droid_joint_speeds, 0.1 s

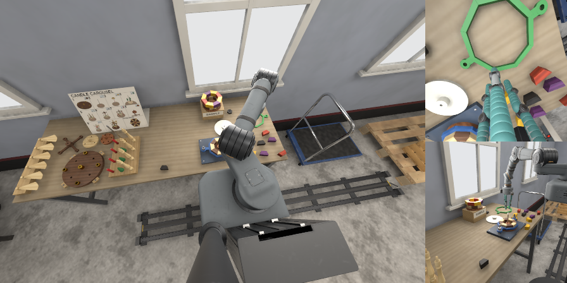R joints -16 51 76 70 -10 39 -55, 571 -218 66, 0 1 -100, 15 -99 -1, 36. Torso joints 904. Base. Camera 2 156 939, 46 -7 -89, -16 -99 0

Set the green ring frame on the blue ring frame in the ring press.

[-0.01, 0.01, -0.01, 0.01, 0.00, -0.01, 0.01, 0.72, 0.000, -0.002, -0.104, 0.00]
